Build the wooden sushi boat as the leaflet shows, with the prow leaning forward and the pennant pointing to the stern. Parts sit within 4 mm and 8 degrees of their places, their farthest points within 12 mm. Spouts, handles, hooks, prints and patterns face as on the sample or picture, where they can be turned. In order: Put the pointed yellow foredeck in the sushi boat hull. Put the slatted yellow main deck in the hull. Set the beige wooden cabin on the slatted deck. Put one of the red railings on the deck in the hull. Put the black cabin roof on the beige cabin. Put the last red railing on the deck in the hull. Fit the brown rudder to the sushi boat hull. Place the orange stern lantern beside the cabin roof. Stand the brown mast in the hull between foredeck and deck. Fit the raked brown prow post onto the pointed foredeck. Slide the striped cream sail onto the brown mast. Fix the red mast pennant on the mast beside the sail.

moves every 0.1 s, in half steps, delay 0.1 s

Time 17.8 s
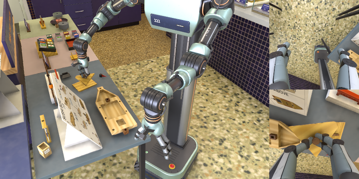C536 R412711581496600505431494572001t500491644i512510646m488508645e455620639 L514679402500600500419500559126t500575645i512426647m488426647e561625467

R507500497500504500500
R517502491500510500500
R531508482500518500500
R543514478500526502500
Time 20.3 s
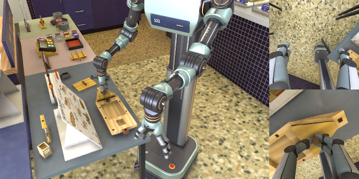C536 R444732562499600505509495599001t500491644i512510646m488508645e489653622 L514679402500600500419500559126t500575645i512426647m488426647e561625467

R502508502
R502508502
R502508502
R502510502
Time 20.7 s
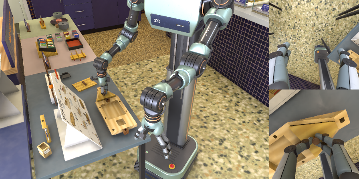C536 R444734562499600505509495599001t500491644i512510646m488508645e489653621 L514679402500600500419500559126t500575645i512426647m488426647e561625467

R500510500
R502508502
R502508502
R502508502
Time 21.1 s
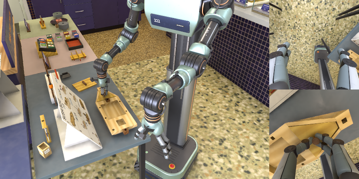C536 R444736562499600505509495599001t500491644i512510646m488508645e490654620 L514679402500600500419500559126t500575645i512426647m488426647e561625467

R502508500
R502508500
R500506502i500479489m500487494
hold
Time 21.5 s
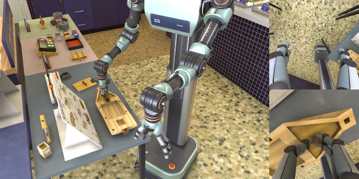C536 R444738562499600505509495599001t500491644i512510646m488508645e490654619 L514679402500600500419500559126t500575645i512426647m488426647e561625467

hold
hold
hold
R502500502
hold
R500502502
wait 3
R500498502
hold
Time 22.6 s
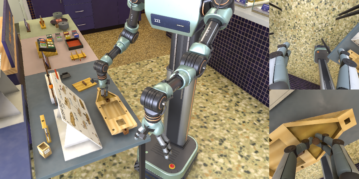C536 R444738562499600505509495599001t500491644i512510646m488508645e490654619 L514679402500600500419500559126t500575645i512426647m488426647e561625467

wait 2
Rt500516491i500482491m500489495
Rt500507497i500492497m500495498
Rt500499500i500501500m500501500
Rt500498500i500502500m500502500
R502500500t500497500i500503500m500503500
Rt500496500i500503500m500504500
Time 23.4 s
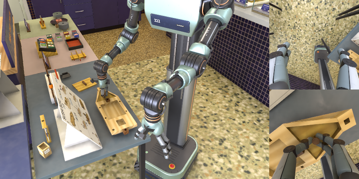C536 R444738562499600505509495599006t500489644i512513646m488510646e490654619 L514679402500600500419500559126t500575645i512426647m488426647e561625467

Rt500489501i500509500m500511501
Rt500487501i500510500m500512501
Rt500486501i500507500
Rt500488501i500502500m500504500
